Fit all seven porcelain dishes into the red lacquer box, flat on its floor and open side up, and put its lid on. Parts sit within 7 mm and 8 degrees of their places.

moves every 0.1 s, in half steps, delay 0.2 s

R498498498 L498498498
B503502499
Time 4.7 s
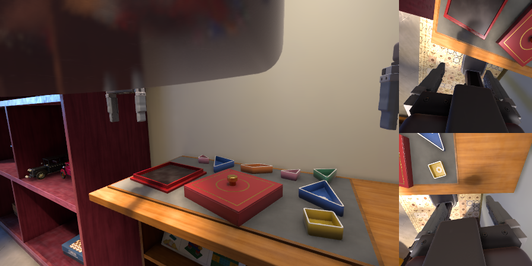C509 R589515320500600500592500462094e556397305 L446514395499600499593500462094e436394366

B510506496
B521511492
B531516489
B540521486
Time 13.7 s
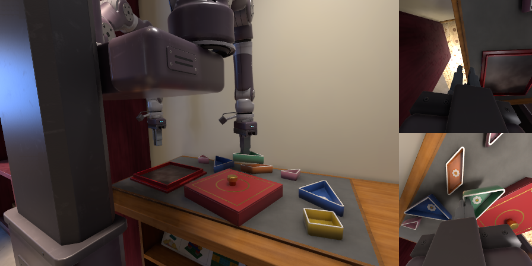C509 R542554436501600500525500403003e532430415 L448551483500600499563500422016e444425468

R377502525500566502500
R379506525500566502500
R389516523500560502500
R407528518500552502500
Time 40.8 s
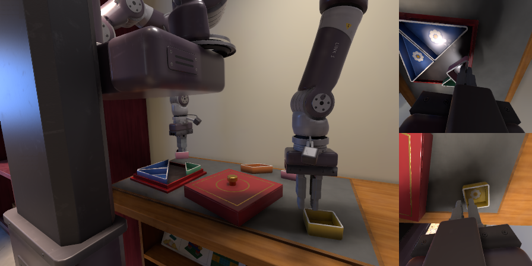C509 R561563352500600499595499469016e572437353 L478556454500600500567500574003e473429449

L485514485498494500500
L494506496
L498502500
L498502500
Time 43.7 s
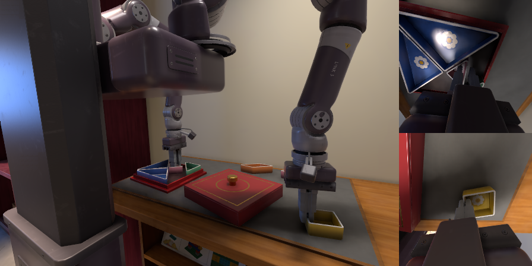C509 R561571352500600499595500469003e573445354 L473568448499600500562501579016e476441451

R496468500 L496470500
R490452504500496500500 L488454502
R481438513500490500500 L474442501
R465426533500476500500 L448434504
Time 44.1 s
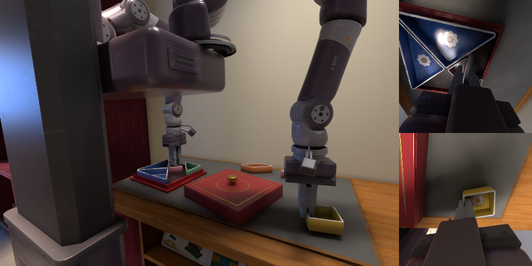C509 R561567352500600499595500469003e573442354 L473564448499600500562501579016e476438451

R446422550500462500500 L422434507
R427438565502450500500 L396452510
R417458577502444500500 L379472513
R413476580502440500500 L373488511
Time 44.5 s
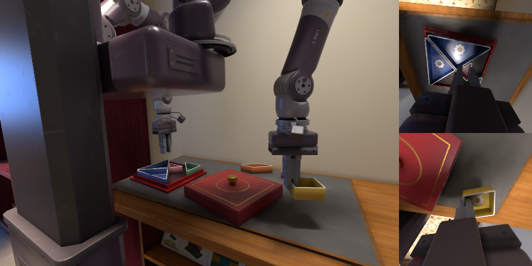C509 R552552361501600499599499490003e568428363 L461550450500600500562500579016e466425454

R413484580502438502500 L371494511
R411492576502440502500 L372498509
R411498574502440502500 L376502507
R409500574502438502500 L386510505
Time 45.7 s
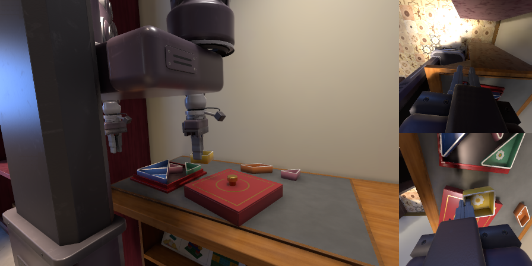C509 R497549410501600499532500595003e498421414 L409551455500600500562500579016e406424465

R428530555502452502500e445534512
R450530538502466500500e459534512
R469528523502478500500e474532511
R486520511e486522507
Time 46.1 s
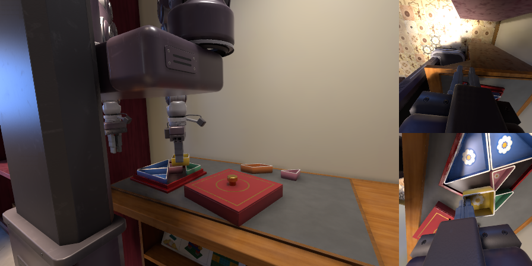C509 R481555422500600499495501600003e483427416 L409551455500600500562500579016e406424465

R496510504e494512506
R500504498
R500502498
hold
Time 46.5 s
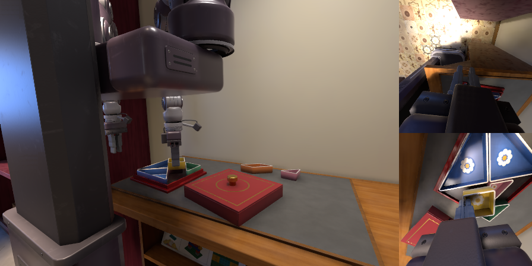C509 R478559425500600500489500599003e480432418 L409551455500600500562500579016e406424465

hold
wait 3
R502498496 L504498496
R504498494
L502498496
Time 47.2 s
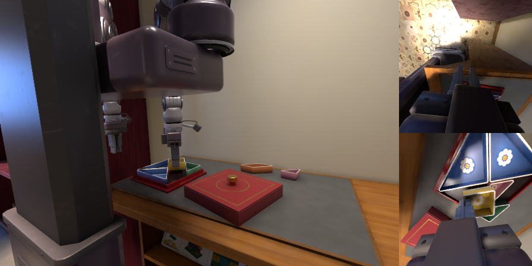C509 R478559425500600500489500599003e480432418 L409551455500600500562500579016e406425465

hold
hold
R498500498
R498506498502498500500
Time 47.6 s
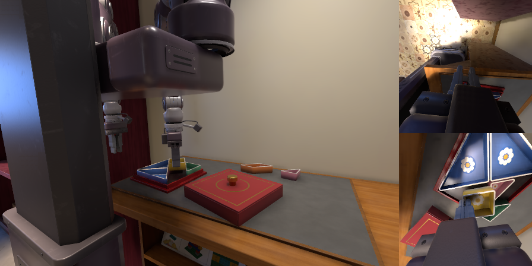C509 R478559424500600500489500599003e480432418 L409551454500600500562500579016e407425465

R500512496
R502518496
R500522498
R500524498
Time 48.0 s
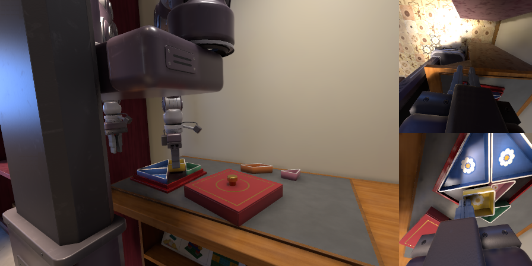C509 R478561424500600500488500599003e479434419 L409551454500600500562500579016e407425465

R500522498
R500518498
R500512498
R500508496
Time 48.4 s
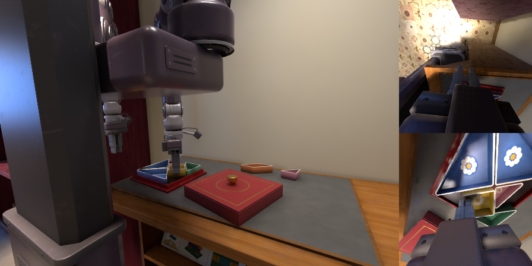C509 R478566424501600500488500599003e479439419 L409551454500600500562500579016e407425465

hold
hold
hold
R502498498500500500513
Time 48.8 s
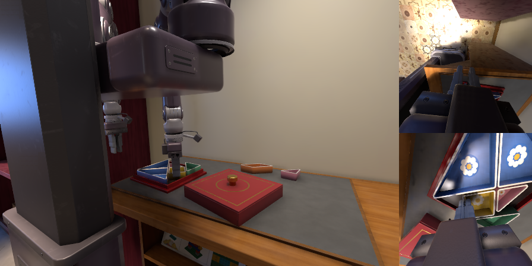C509 R478569424501600500488500599003e479442420 L409551454500600500562500579016e407425465

hold
hold
hold
R500496498
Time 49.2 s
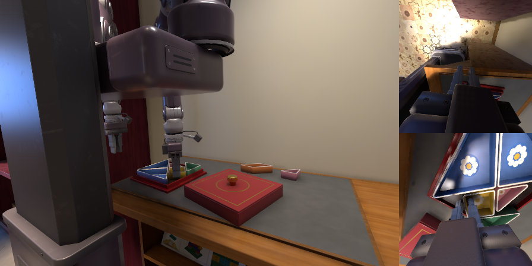C509 R478569424500600500488500599016e479442420 L409551454500600500562500579016e407425465

R500484498
R502470498
R508462500
R520460503
R544468510500502500500
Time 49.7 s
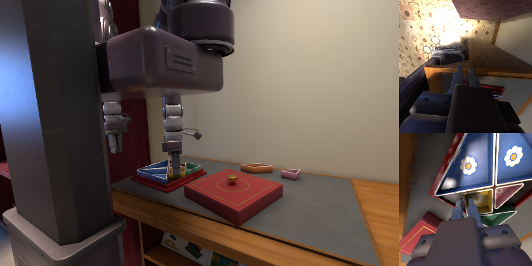C509 R478566424500600500488500599016e479438419 L409551454500600500562500579016e407425465

R567480519
R589490526
R603496530500502500500
R611500533
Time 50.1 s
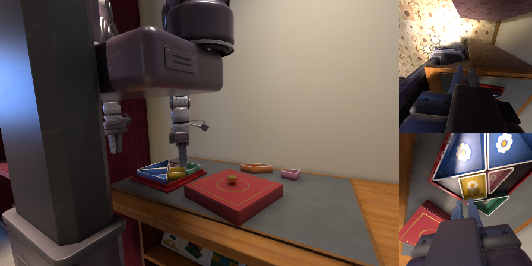C509 R487559427500600501489500599016e488432421 L409551454500600500562500579016e407425465

R605500530500502500500
R579500519
R553500514
R540500512502502500500
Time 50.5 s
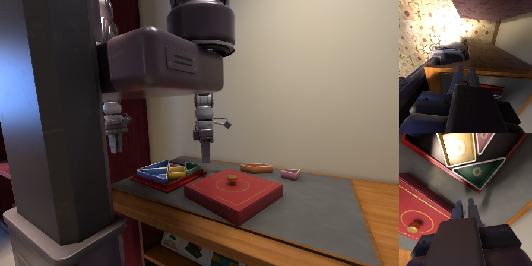C509 R509559434500600500490500600016e508432424 L409551454500600500562500579016e407425465

R540498510
R542498510
R552498512500500498500
R577500521500502498500
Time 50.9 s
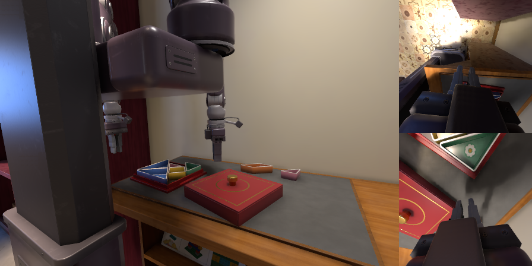C509 R519559437500600500491500600016e516433423 L409551454500600500562500579016e407425465

R599500530
R609498533500502500500
R605498530500502500500
R597500528500502500500
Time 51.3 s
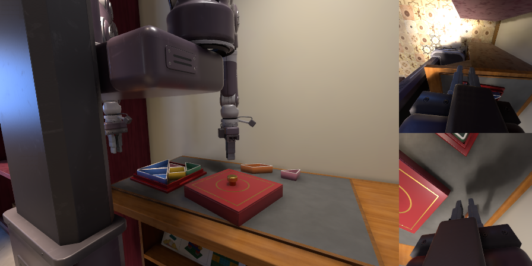C509 R534559442500600500492500600016e528435422 L409551454500600500562500579016e407425465

R577506521
R551514514
R530518509502502498500
R512512502
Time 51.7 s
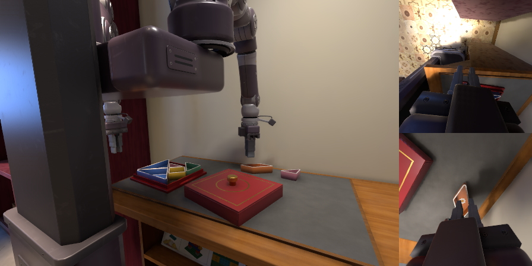C509 R555560448499600500493500600016e540440419 L409551454500600500562500579016e406425465

R504506500
hold
R498502498
hold
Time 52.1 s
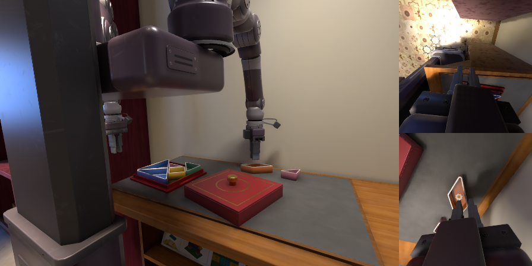C509 R559563449500600500494500600016e542445419 L409551454500600500562500579016e406425465

hold
hold
R500506498
R498516498
R498524498
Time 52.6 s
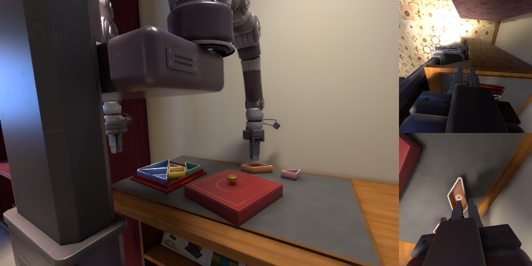C509 R558563449500600500494500600016e541445419 L409551454500600500562500579016e406425465

R498528498
R500526498500500500500
R500520498
R500512498
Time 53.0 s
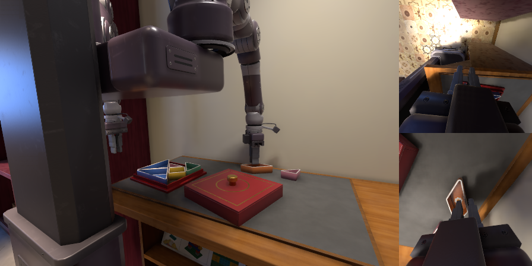C509 R558568449500600500494500600016e541450419 L409551454500600500562500579016e406425465

R500506496
hold
R500500498
R500500498500500500484
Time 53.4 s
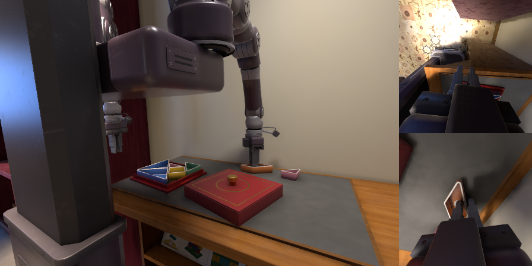C509 R558571449500600500494500600016e541453419 L409551454500600500562500579016e406425465

hold
R500498498
hold
hold
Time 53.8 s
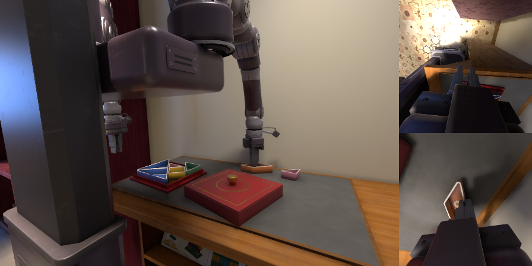C509 R558572449500600500494500600003e541453419 L409551454500600500562500579016e406425465

hold
R500484498
R498468498
R492450500500502500500
R480440499500506500500
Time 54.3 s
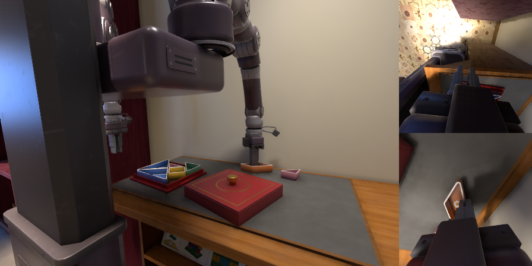C509 R558570449500600500494500600003e541452419 L409551454500600500562500579016e406425465

R458440504500512500500
R434450507498518502500
R411464510498522502500
R397478512500526500500 L500498498
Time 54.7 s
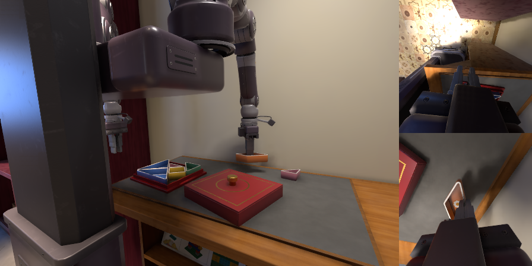C509 R551558450500600501501499600003e538441420 L409551454500600500562500579016e406425465

R391488514500528500500
R389494513500528500500
R389498513500528502500
R389500513500528502500
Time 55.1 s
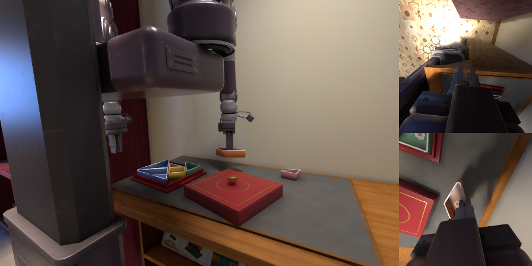C509 R530554454501600500520500598003e524434423 L409551454500600500562500579016e407425465

R389498513500528502500
R389498513500528502500
R389498513500530502500
R391498514500528502500
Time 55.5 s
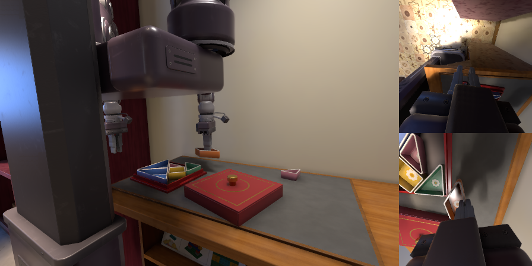C509 R507554457500600500540500592003e507434426 L409551454500600500562500579016e407425465

R402500510500524502500
R415504511502522502500
R440514506502516500500
R462520504500510500500
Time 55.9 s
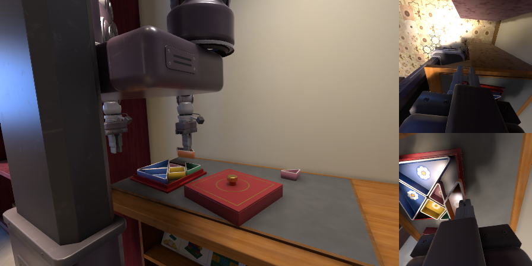C509 R485555460500600500557500582003e492437426 L409551454500600500562500579016e407425465

R482518501
R496508500
R500502498
R500502496
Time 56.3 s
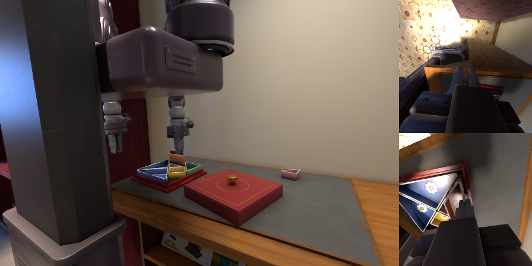C509 R478559462500600499562500579003e486442426 L409551454500600500562500579016e407425465

R500500496
hold
hold
R500500498500502502500
R500504498502502502500
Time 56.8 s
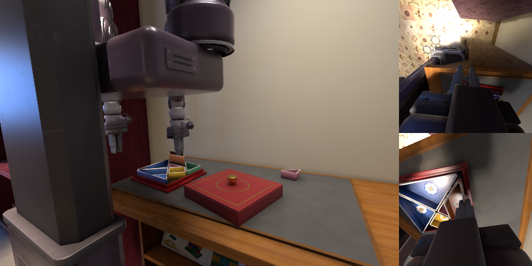C509 R478559462500600500562500579003e486443426 L409551454500600500562500579016e407425465

R500512498
R500520496
R500524498
R500524498
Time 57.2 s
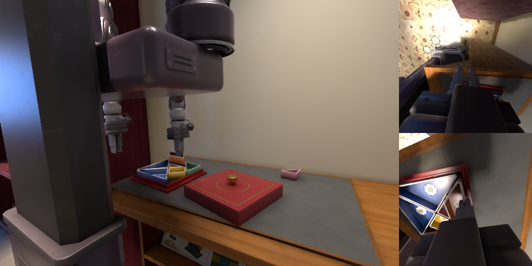C509 R478561462499600500563500578003e486444426 L409551454500600500562500579016e407425465

R500522498
R500518496
R500512498
R502508498
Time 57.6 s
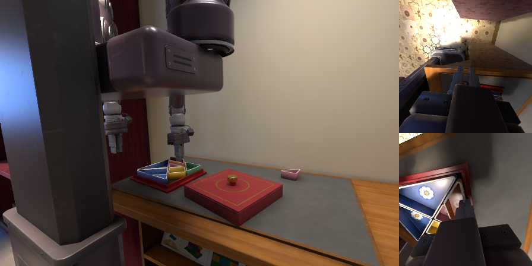C509 R477567462499600500563500578003e486450426 L409551454500600500562500579016e407425465

hold
hold
hold
R500500498500500500513
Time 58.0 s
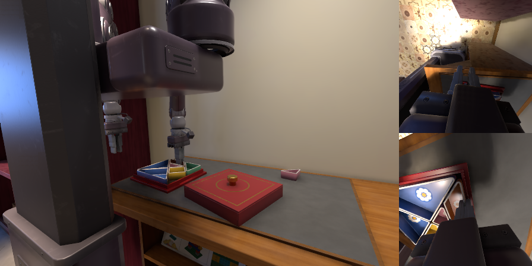C509 R478569462499600500563500578003e486452426 L409551454500600500562500579016e407425465

hold
hold
hold
R500490496
R500476496
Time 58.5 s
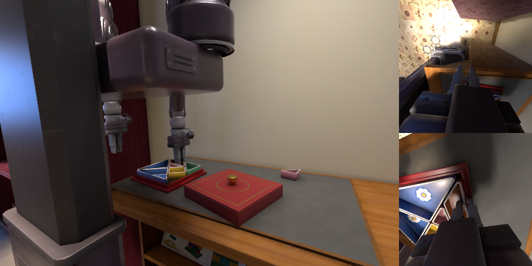C509 R478569462500600500563500578016e486452426 L409551454500600500562500579016e407425465

R504464496
R512458495500498500500
R533464487500494500500
R559474480500488500500
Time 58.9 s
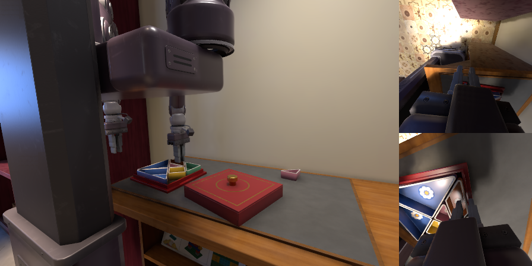C509 R478565461499600500563500578016e486448426 L409551454500600500562500579016e407425465

R583484473500482498500
R601494466500480498500
R614498463500478498500
R616498463498478498500
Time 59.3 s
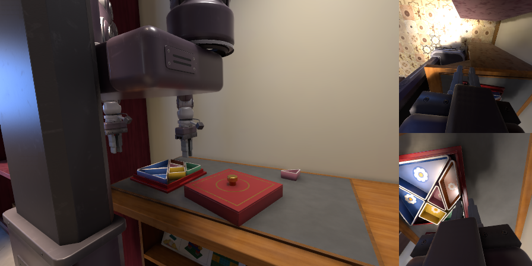C509 R489559458500600501556500583016e493440426 L409551454500600500562500579016e407425465

R616498461498476498500
R616500461500476498500
R616500463500478498500
R616500463498478500500
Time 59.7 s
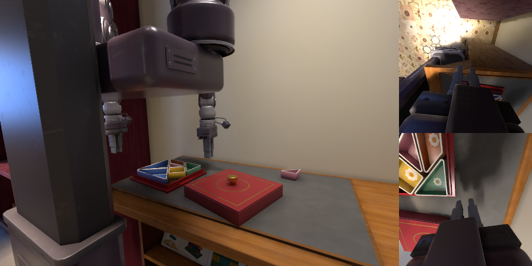C509 R513559450500600500541500591016e510437425 L409551454500600500562500579016e407425465

R616498463498478500500
R616498463500478498500
R616498463500478498500
R616500461500476498500
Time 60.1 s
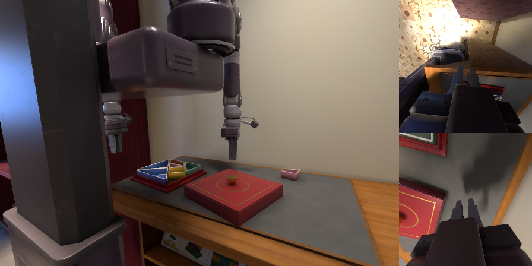C509 R537559442499600500526501597016e530436421 L409551454500600500562500579016e407425465

R616500461500476498500
R618500463500478500500
R611500467500478500500
R599502468500480498500
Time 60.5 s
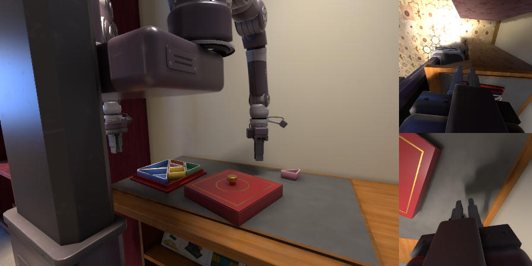C509 R562559434500600500509500600016e547437413 L409551454500600500562500579016e406425465

R577506473500486498500
R551512484500490498500
R526514491
R510510496
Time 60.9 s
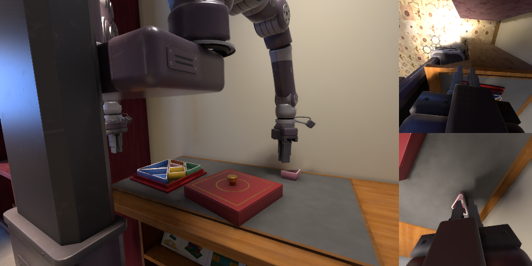C509 R582560428499600500495500600016e559441404 L410551454500600500562500579016e406425465

hold
R500502498
hold
hold
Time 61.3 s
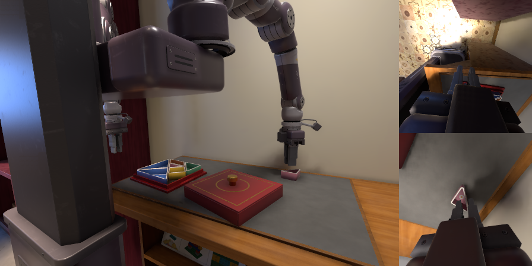C509 R586563427499600500493500600016e561445403 L409551454500600500562500579016e406425465

hold
hold
hold
R498500500
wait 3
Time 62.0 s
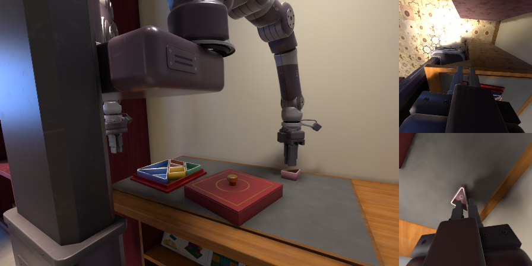C509 R586563427500600500493500600016e560445403 L409551454500600500562500579016e407425465

R498506498
R498514498
R498524500
R498528500
R498526498
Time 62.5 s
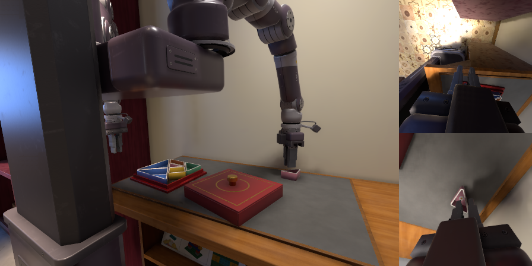C509 R585565427500600500493500600016e560447404 L409551454500600500562500579016e407425465

R500520496
R500512498
R500506498
hold
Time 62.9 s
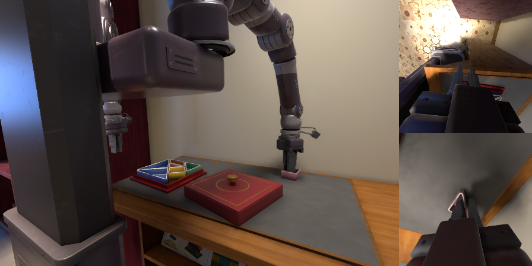C509 R585570427500600500493500600016e560452404 L409551454500600500562500579016e407425465

hold
R498498498500500500484
hold
hold
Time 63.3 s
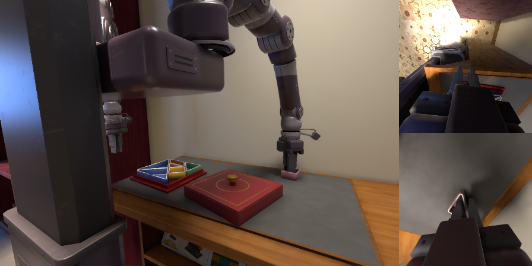C509 R586571427500600500493500600016e560453404 L409551454500600500562500579016e407425465

R500500498
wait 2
R500484498 L500498498
R498468498
R492452498500504500500
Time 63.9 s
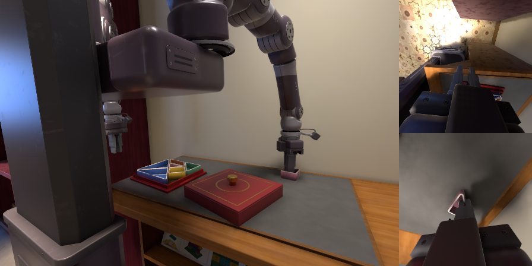C509 R585571427500600500493500600003e560453404 L409551454500600500562500579016e407425465

R482442497500510500500
R460442494500524500500
R436452491500538500500
R418466489500550500500
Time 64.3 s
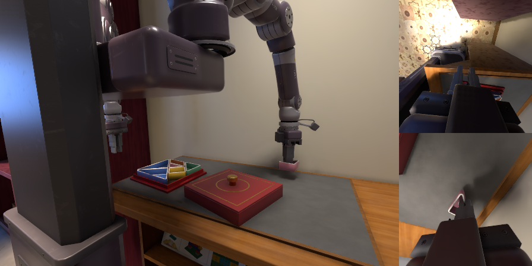C509 R583561427500600500498500600003e559443404 L409551454500600500562500579016e407425465

R406480488498558502500
R398490488498564502500
R398496488500564500500
R399500486500562500500
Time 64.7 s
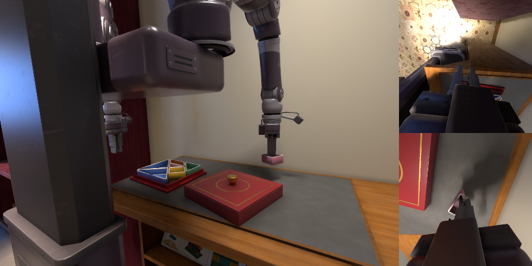C509 R565555425501600500536500593003e551432407 L409551454500600500562500579016e407425465

R399500486502562502500
R406500488502558502500
R416500487500552500500
R418500489498552500500
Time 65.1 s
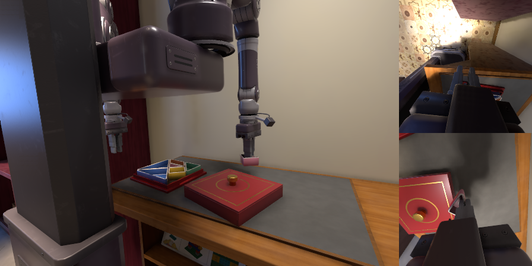C509 R544555423500600500574499567003e539429412 L409551454500600500562500579016e407425465

R410498490498556500500e427498513
R402498490500560502500e417498511
R398498488502562502500
R400498488502564502500
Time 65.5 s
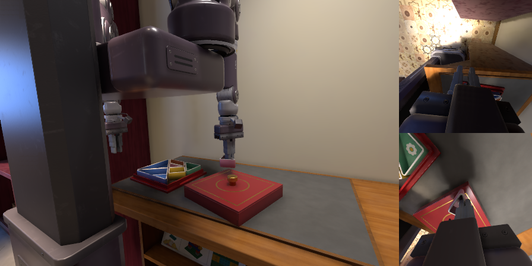C509 R525555420501600499595499533003e525428417 L409551454500600500562500579016e407425465

R399500486500564502500
R398500488500564502500
R400498488500562502500
R404500488502560502500
